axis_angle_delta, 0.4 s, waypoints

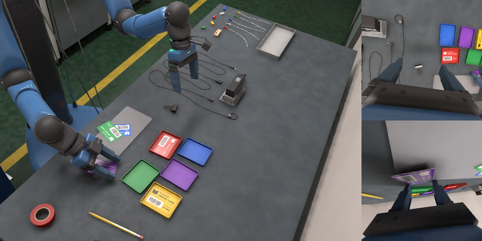R 650 -274 20, 63 37 -69, -49 87 2, 54. L 672 70 149, 31 -10 -95, -2 -99 10, 94. Camera 1083 -627 851, -34 57 -74, 81 58 7

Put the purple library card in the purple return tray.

right position: 0.5 0.2 0.0; rotation: -0.01 -0.14 -0.99 3.5; gripper: 6.8
left position: 0.1 0.0 0.0
